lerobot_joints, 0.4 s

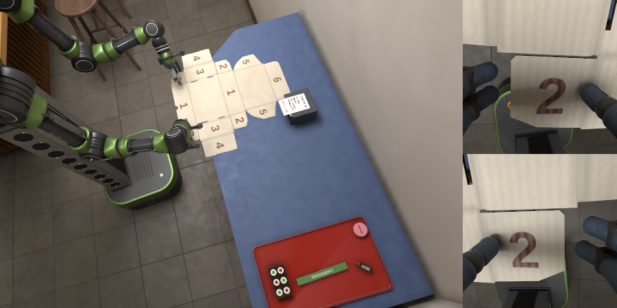R joints 21 0 104 51 -105 83, 475 -251 9, 17 15 -98, -5 -99 -16, 68, tips 0 -44 144, 12 44 146, -12 38 147. L joints -4 3 100 50 -94 94, 503 85 7, 12 -17 -98, -10 -98 16, 70, tips 0 43 144, 12 -43 146, -12 -43 148. Torso joints 664. Base. Camera 569 -819 1137, 3 35 -93, 94 -33 -9
{"right_j1.pos": 20.6, "right_j2.pos": -0.4, "right_j3.pos": 104.4, "right_j4.pos": 51.5, "right_j5.pos": -105.4, "right_j6.pos": 83.4, "right_grip.pos": 54, "right_thumb_x.pos": 0.0, "right_thumb_y.pos": -43.9, "right_thumb_z.pos": 143.6, "right_index_x.pos": 11.5, "right_index_y.pos": 44.0, "right_index_z.pos": 145.6, "right_middle_x.pos": -11.5, "right_middle_y.pos": 37.7, "right_middle_z.pos": 147.0, "left_j1.pos": -3.9, "left_j2.pos": 3.2, "left_j3.pos": 100.0, "left_j4.pos": 49.7, "left_j5.pos": -93.7, "left_j6.pos": 93.5, "left_grip.pos": 55, "left_thumb_x.pos": 0.0, "left_thumb_y.pos": 43.5, "left_thumb_z.pos": 143.8, "left_index_x.pos": 11.5, "left_index_y.pos": -43.2, "left_index_z.pos": 146.3, "left_middle_x.pos": -11.5, "left_middle_y.pos": -43.2, "left_middle_z.pos": 147.6, "t1.pos": 664.2, "forward.pos": 0.0, "left.pos": 0.0, "turn_left.pos": 0.0}

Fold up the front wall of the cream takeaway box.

{"right_j1.pos": 12.7, "right_j2.pos": -22.5, "right_j3.pos": 125.2, "right_j4.pos": 46.1, "right_j5.pos": -83.9, "right_j6.pos": 73.6, "right_grip.pos": 60, "right_thumb_x.pos": 0.0, "right_thumb_y.pos": -47.1, "right_thumb_z.pos": 145.7, "right_index_x.pos": 11.5, "right_index_y.pos": 46.3, "right_index_z.pos": 146.5, "right_middle_x.pos": -11.5, "right_middle_y.pos": 45.7, "right_middle_z.pos": 147.0, "left_j1.pos": -12.4, "left_j2.pos": 4.3, "left_j3.pos": 104.6, "left_j4.pos": 39.7, "left_j5.pos": -86.0, "left_j6.pos": 96.8, "left_grip.pos": 61, "left_thumb_x.pos": 0.0, "left_thumb_y.pos": 47.2, "left_thumb_z.pos": 145.8, "left_index_x.pos": 11.5, "left_index_y.pos": -46.2, "left_index_z.pos": 147.1, "left_middle_x.pos": -11.5, "left_middle_y.pos": -46.2, "left_middle_z.pos": 146.6, "t1.pos": 664.2, "forward.pos": -0.1, "left.pos": 0.0, "turn_left.pos": 0.0}
